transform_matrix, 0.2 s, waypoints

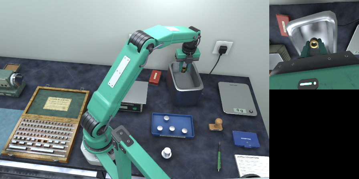R 557 44 1036, 0 0 -100, 83 -56 0, 26. Camera -142 -418 1805, 40 51 -76, 78 -62 0
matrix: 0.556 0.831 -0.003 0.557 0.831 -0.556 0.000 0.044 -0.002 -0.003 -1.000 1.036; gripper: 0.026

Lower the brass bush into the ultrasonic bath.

matrix: 0.556 0.831 0.001 0.560 0.831 -0.556 0.000 0.046 0.000 0.001 -1.000 0.986; gripper: 0.000
